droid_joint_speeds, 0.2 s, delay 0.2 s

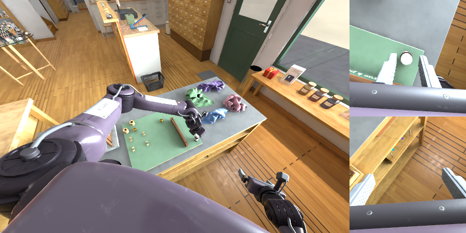R joints -46 19 7 136 -13 -49 28, 370 -261 193, 64 0 -77, 1 -100 0, 110. L joints 69 28 -100 86 -48 -27 113, 535 49 127, 34 -17 -93, -43 -90 0, 36. Torso joints 890. Base. Camera 122 30 794, 55 25 -79, 41 -91 0

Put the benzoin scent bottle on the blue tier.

[0.00, 0.00, 0.00, 0.01, 0.00, -0.01, 0.00, 0.00, -0.14, -0.08, -0.07, -0.20, 0.21, 0.01, -0.15, 0.68, -0.003, 0.000, 0.000, 0.00]
